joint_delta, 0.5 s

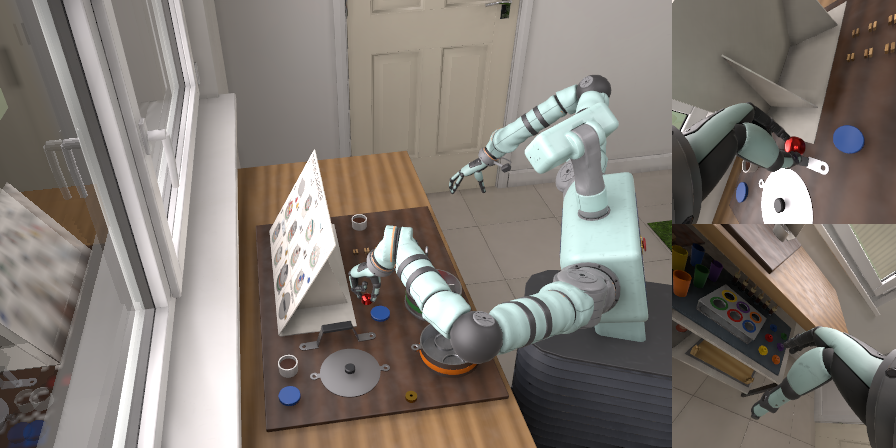R joints 60 123 -78 120 120 -14 -13, 429 -462 788, 1 1 -100, 97 26 1, 81, tips 13 -10 103, 18 89 104, 3 90 105. L joints 107 81 -77 111 104 -81 71, 577 230 925, -9 6 -99, -98 17 10, 11, tips 12 -23 105, 12 -56 106, 5 -36 58. Torso joints 118. Base. Camera 280 1259 1954, 26 -75 -61, -95 -30 -4

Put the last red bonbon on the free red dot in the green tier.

R406429566454418483589500 L396441466457402589482489t500495499i501505499m500500500 T551 B500500500
